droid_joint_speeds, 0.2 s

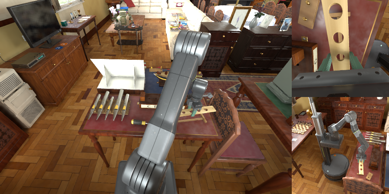R joints 28 55 80 0 45 52, 511 -312 100, 0 0 -100, -99 -17 0, 49. Torso joints 509. Base. Head 0 43. Camera -85 -2 796, 73 0 -68, 0 -100 0

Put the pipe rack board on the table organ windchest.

[-0.16, -0.24, -0.01, 0.00, 0.25, -0.50, 0.64, 0.000, 0.000, 0.000, 0.00, 0.00, 0.00]
